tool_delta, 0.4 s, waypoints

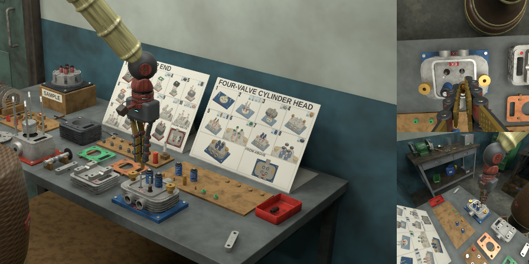R -143 768 1650, 0 100 0, -78 -1 63, 7. Base. Camera 929, 1 38 92, 100 -3 0

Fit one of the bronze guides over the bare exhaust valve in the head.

R512498504500500500493 B500500500
